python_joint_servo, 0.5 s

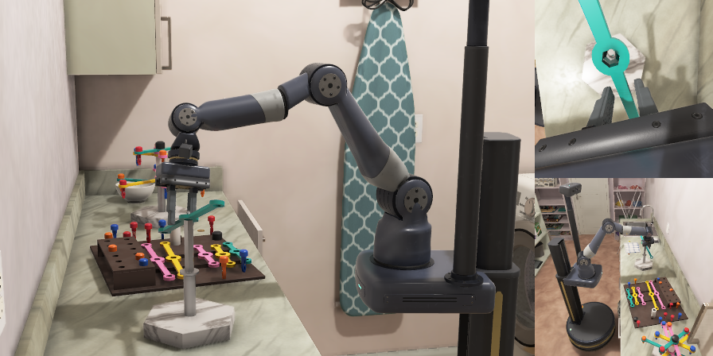R joints -19 44 54 21 75 79, 593 268 235, 2 38 -93, 90 40 18, 32. Torso joints 594. Base. Camera 401 1820 633, 0 -98 -19, -100 0 0
arm.servo_j([-0.334, 0.762, 0.944, 0.373, 1.301, 1.373])
arm.gripper.move(0.032)
torso.move(0.594)
base.move(0.000, 0.000, 0.000)

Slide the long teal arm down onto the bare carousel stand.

arm.servo_j([-0.301, 0.746, 0.996, 0.481, 1.253, 1.299])
